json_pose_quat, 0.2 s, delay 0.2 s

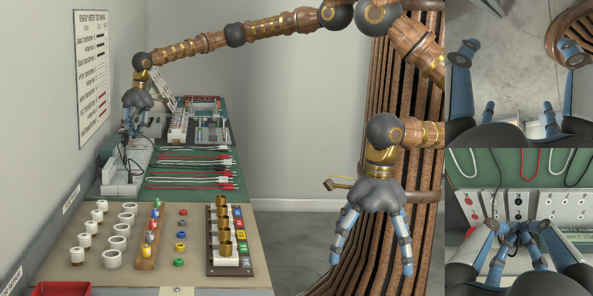R 837 -340 101, 12 0 -99, 69 72 9, 8, tips 0 -14 176, 12 0 176, 0 14 177, -15 -1 177. L 158 597 51, 0 0 -100, 45 -89 0, 195, tips 0 110 179, 110 0 179, 0 -110 179, -110 0 179. Base. Camera 550 1700 576, -3 -97 -25, -100 3 3
{"right": {"position": [0.837, -0.340, 0.101], "rotation": [0.057, 0.374, 0.925, 0.024], "gripper": 0.008, "thumb": [0.000, -0.014, 0.176], "index": [0.012, 0.000, 0.176], "middle": [0.000, 0.014, 0.177], "ring": [-0.015, -0.001, 0.177]}, "left": {"position": [0.158, 0.597, 0.051], "rotation": [0.001, 0.973, 0.231, 0.001], "gripper": 0.195, "thumb": [0.000, 0.110, 0.179], "index": [0.110, 0.000, 0.179], "middle": [0.000, -0.110, 0.179], "ring": [-0.110, 0.000, 0.179]}, "base": [0.000, 0.000, 0.000]}

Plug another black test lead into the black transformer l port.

{"right": {"position": [0.837, -0.341, 0.098], "rotation": [0.059, 0.374, 0.925, 0.025], "gripper": 0.000, "thumb": [0.000, 0.001, 0.167], "index": [-0.010, 0.000, 0.161], "middle": [0.000, -0.011, 0.160], "ring": [0.009, 0.000, 0.161]}}
